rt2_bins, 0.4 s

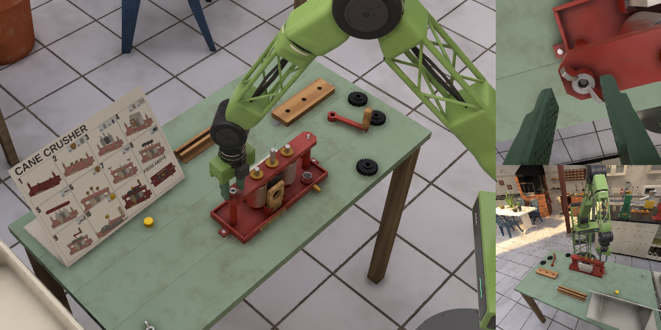R 796 -31 153, 0 0 -100, -61 -80 0, 40. Base. Camera 585 1070 1499, 10 -66 -74, -99 -16 1

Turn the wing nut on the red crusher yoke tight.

0 133 152 127 128 128 152 157 128 128 128
